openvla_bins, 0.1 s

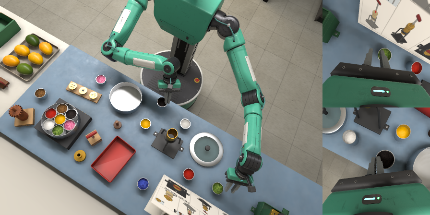R 32 -35 1201, -8 79 60, -98 4 -17, 4. L 327 390 1066, -25 78 57, -96 -26 -6, 22. Base. Camera 1194, 9 -38 -92

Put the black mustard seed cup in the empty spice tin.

111 125 123 128 130 132 0 128 128 128 128 128 128 51 128 128 128
